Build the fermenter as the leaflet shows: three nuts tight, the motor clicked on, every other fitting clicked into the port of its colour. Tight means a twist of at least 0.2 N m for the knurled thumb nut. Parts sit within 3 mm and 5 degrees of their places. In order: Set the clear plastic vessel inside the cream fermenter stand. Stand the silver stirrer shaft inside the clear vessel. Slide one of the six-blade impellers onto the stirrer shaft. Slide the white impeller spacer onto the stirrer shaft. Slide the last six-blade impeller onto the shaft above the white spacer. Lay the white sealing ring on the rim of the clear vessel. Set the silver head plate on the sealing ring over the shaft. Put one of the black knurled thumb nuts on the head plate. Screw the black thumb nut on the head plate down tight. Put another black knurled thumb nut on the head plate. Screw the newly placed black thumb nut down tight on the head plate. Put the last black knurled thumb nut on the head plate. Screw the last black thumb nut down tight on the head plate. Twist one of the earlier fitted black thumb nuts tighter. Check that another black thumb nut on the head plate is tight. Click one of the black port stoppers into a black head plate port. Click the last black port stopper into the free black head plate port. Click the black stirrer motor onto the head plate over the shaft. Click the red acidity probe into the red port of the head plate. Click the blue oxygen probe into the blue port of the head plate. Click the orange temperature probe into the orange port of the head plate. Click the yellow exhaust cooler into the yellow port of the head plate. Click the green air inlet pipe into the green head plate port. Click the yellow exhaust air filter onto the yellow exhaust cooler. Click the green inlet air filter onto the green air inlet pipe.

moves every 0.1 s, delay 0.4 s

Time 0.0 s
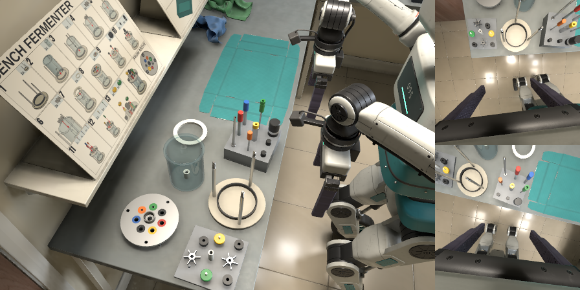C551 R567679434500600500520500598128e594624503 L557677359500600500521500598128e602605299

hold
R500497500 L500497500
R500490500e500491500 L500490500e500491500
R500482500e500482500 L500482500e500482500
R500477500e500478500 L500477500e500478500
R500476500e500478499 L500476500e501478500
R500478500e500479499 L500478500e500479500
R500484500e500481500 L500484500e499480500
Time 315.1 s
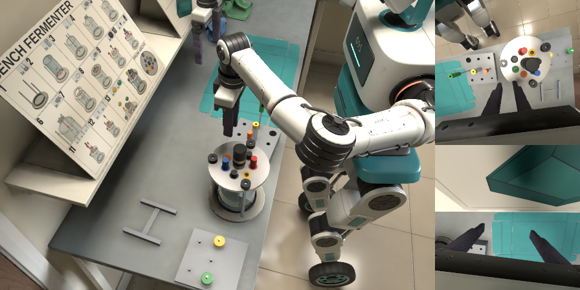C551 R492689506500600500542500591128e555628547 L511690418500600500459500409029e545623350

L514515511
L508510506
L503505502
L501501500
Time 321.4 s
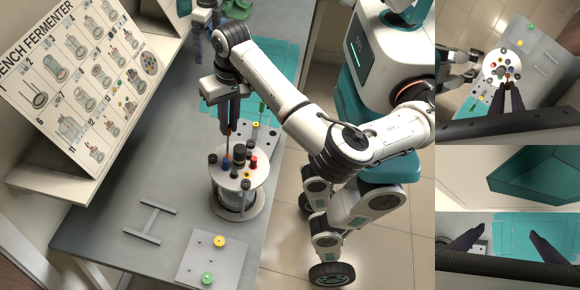C551 R492689506500600500542500591128e555627547 L506672399500600500409500458014e550622341

L500525500
L500516500
L500509500
L500508500
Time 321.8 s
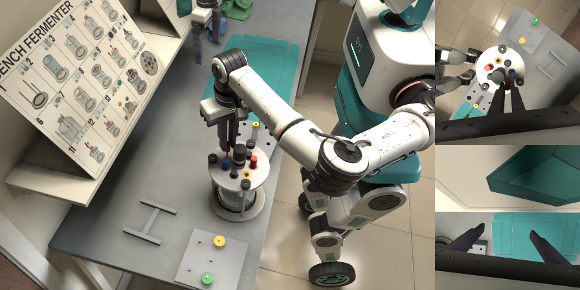C551 R492689506500600500542500591128e555627547 L506691399501600500409501458014e550630338

L500511500
L500514500
L500516500
L500516499
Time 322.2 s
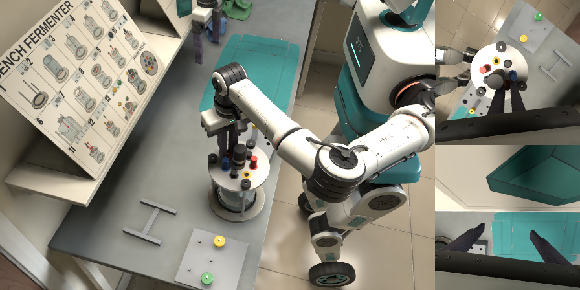C551 R492689506500600500542500591128e555627547 L506696399500600500409500458014e550631338

L500515499
L500510499499500499500
L500506499
L500501499
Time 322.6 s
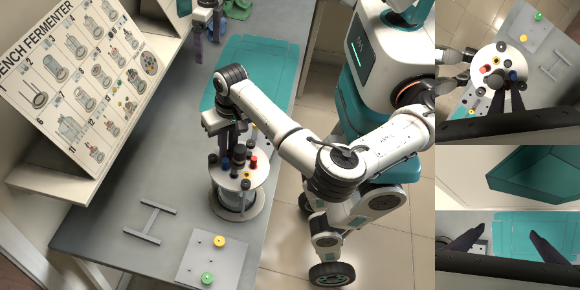C551 R493689506500600500542500591128e555627547 L506697399500600500409500458015e550632338

L500497499
L500496499
hold
hold
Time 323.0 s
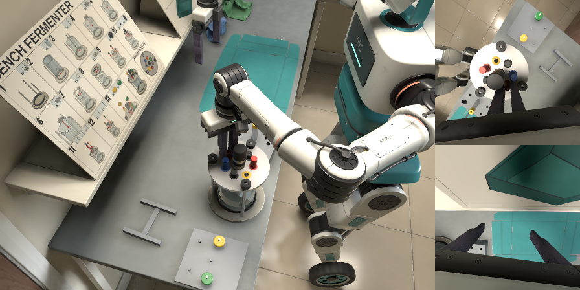C551 R492689506500600500542500591128e555628547 L506697399500600500409500458014e550632338

L500500500500500500500
hold
hold
hold
L501500500500500500511
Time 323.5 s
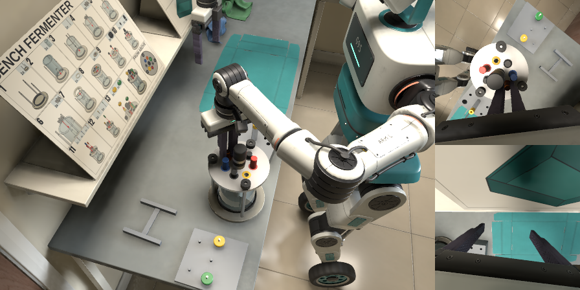C551 R492689506500600500542500591128e555627547 L506697399500600500409500458014e550632338

hold
hold
L500500500
L500497500
L500491500
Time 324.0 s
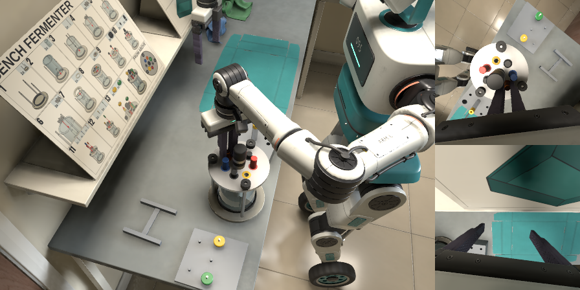C551 R492689506500600500542500591128e555627547 L506697399500600500409500458016e550632338

L500484501
L502478504
L506479512500502500509
L513490523500505500500
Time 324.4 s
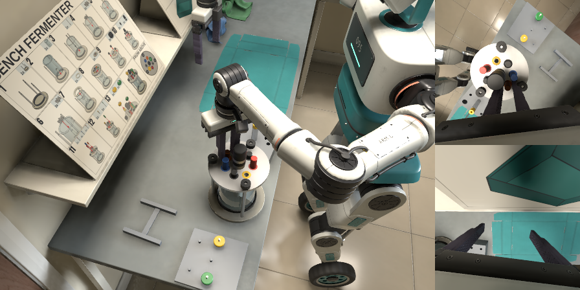C551 R492689506500600500542500591128e555627547 L506696399500600500409500458025e550631338

L518503532500507500500
L521513537500509500500
L522518540500510500500
L522519540500510500500
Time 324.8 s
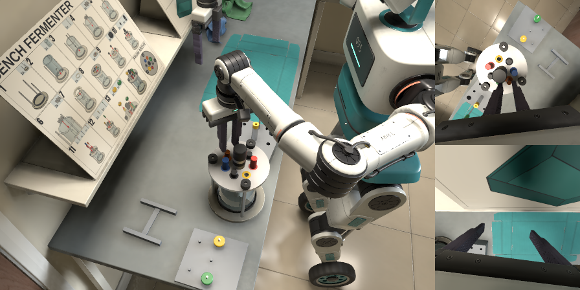C551 R492689506500600500542500591128e555627547 L508688403500600500408500460025e549628341

L522520540500510500500
L522520539500510500500e488504529
L521519537500509499500
L518517531501507500500
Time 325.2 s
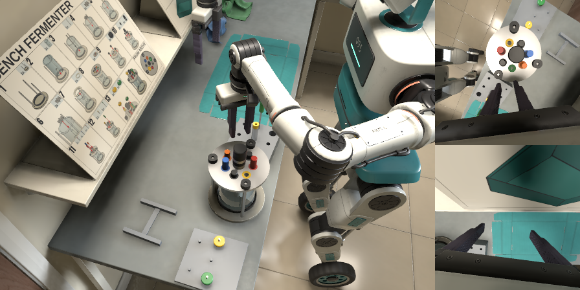C551 R492689506500600500542500591128e555627547 L517694419500600500404500473034e543630350

L513516523501505500500
L508513514
L503508507
L501504502
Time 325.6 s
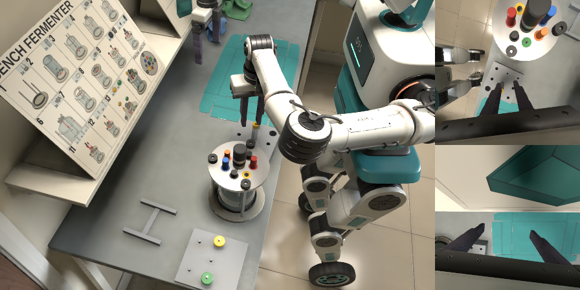C551 R492689506500600500542500591128e555627547 L527702436500600499401500487034e539632363

hold
hold
hold
hold
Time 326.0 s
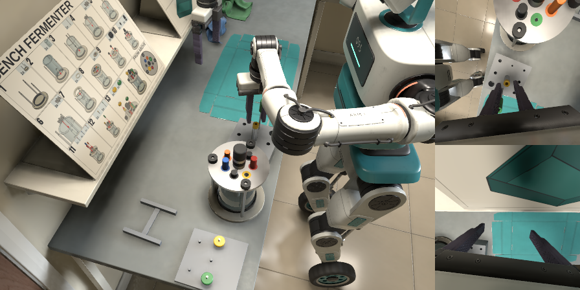C551 R492689506500600500542500591128e555627547 L530707441500600500401500490034e538634367

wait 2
L501505500
L501512499
L501517499
L500518500
L500514500
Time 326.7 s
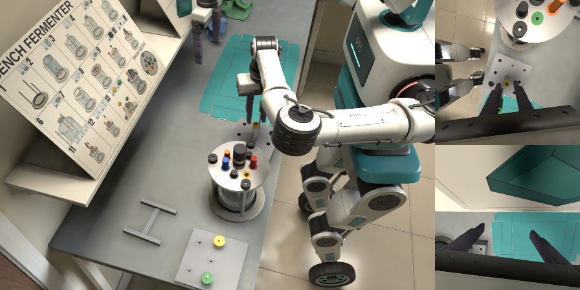C551 R492689506500600500542500591128e555627547 L530707441500600500401500490034e538635366

L500508500
L500503500
L500501500
L500500500500500500474
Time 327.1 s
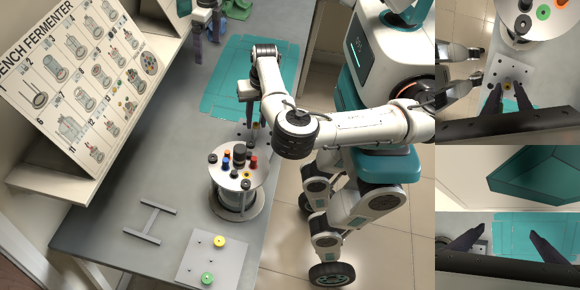C551 R492689506500600500542500591128e555627547 L530714441500600500401500490034e537639367

hold
L500500500
hold
hold
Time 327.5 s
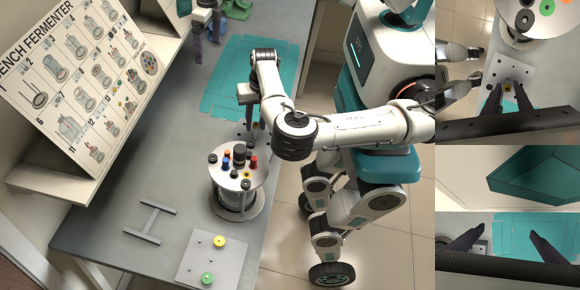C551 R492689506500600500542500591128e555627547 L530716441500600500401500490034e537639367

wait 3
L500492500
L500481499
L502468492
L505460483
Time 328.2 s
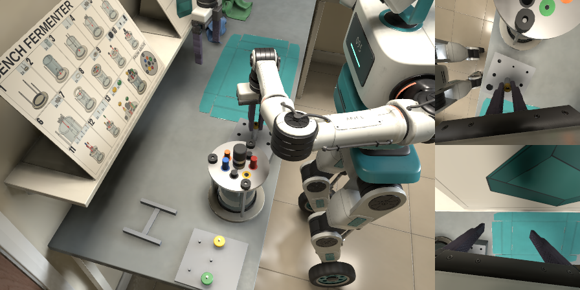C551 R492689506500600500542500591128e555627547 L530716441500600500401500490019e537639367

L508459472
L510463464
L510467459
L509470456
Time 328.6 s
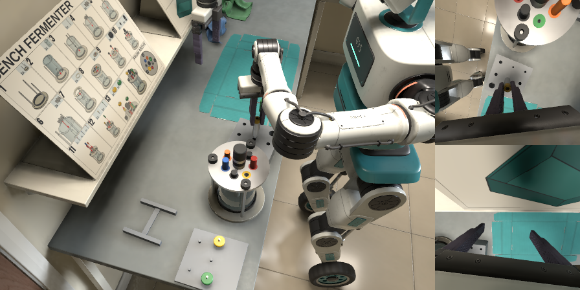C551 R492689506500600500542500591128e555627547 L531703437500600500401500490019e539633362

L508472454e525488461
L506473453
L501473453499497499500
L495474453499493499500
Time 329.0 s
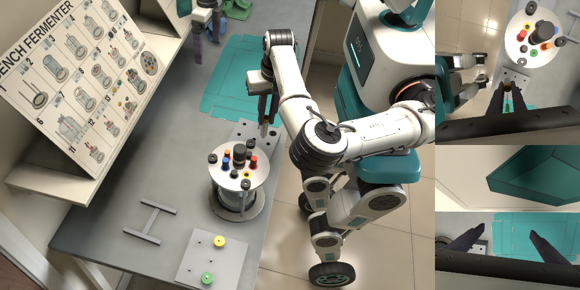C551 R492689506500600500542500591128e555627547 L535688420500600501401500490019e546627345

L486476456499488500500
L476479460499484500500
L467488470499483500500
L464499479500485500500
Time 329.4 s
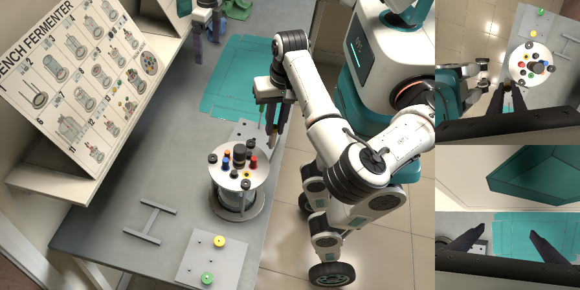C551 R492689506500600500542500591128e555628547 L536676399500600500401500485019e559624329

L472514489500490501500
L483525496499494501500e498506500
L492523499
L498515500
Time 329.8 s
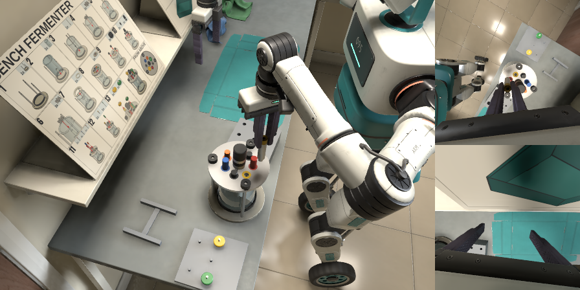C551 R492689506500600500542500591128e555628547 L523671386501600500407501462019e562625325

L500508501
L500503500
hold
hold
